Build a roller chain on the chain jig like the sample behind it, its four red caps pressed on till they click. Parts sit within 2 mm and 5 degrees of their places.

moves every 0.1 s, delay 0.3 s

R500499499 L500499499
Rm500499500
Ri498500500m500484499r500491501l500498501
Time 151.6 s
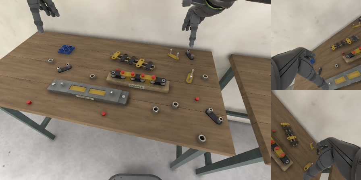C552 R547557354500600500503500600081t513490603i518589604m503590605r489590602l476588586e605514281 L440543349500600500497500400081t513510603i518411604m503410605r489410602l476412586e391513268 E501552

Ri496500500m500463488r500464495l502480506
Ri496500500m501454468r502447472l505455497
Ri497500500m502466463r502458456l506449473
Rl503469461
Rr501497483l502491469
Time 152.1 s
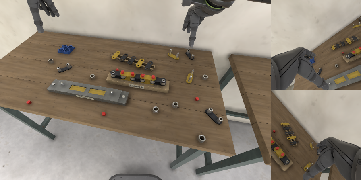C552 R547557354500600500503500600068t513490603i514589604m504551592r489552595l478564591e605514281 L440543349500600500497500400081t513510603i518411604m503410605r489410602l476412586e391513268 E501552

Rm500499495l500500489
Rm500500496r500501496l501501496
R506499501t500505501i500496501 L496499497
R513497506 L489498495
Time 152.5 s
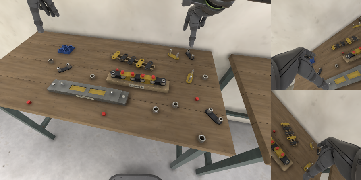C552 R547557354500600500503500600061t513489603i513589604m505536565r492533559l482532552e605514281 L440543349500600500497500400081t513510603i518411604m503410605r489410602l476412586e391513268 E501552

R525495514500503500500t500505501i500495501r500500499l500500499 L475497492
R537493522500505500500t500505501i500494501 L462495490
R542496525500507500500t500512502i500488502m500500498r500500498l500500498 L453497488
R539500523501507500500t500501500i499500500m501500500r500500499l500499500 L450499487
